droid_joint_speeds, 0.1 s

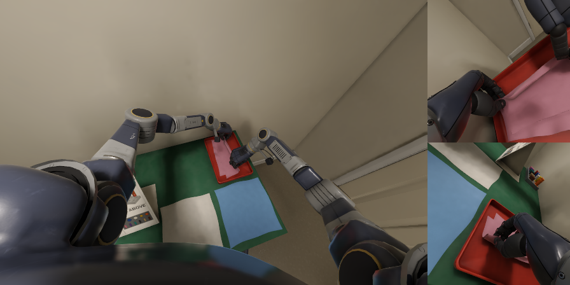R joints 20 45 -70 52 81 -77 -96, 454 -45 41, 0 -1 -100, -45 89 0, 0, tips 17 51 120, 22 62 126, 4 58 125, -13 53 122, -28 55 109. L joints 16 66 -112 42 -61 26 128, 614 58 44, 7 5 -100, -52 85 0, 0, tips 16 -41 124, 22 -56 126, 4 -56 126, -12 -49 121, -28 -51 109. Torso joints 686. Base. Head 12 56. Camera 105 15 755, 54 12 -83, 21 -98 0

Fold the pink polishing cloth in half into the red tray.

[-0.04, 0.03, 0.04, -0.17, 0.04, 0.00, -0.15, 1.00, 0.000, 0.000, 0.000, 0.000, 0.000, 0.000, 0.000, 0.000, 0.000, 0.000, 0.000, 0.000, 0.000, 0.000, 0.000, -0.19, -0.11, 0.13, -0.28, 0.07, 0.04, -0.15, 1.00, 0.000, 0.000, 0.000, 0.000, 0.000, 0.000, 0.000, 0.000, 0.000, 0.000, 0.000, 0.000, 0.000, 0.000, 0.000, 0.000, 0.000, 0.000, 0.00, 0.00, 0.00]
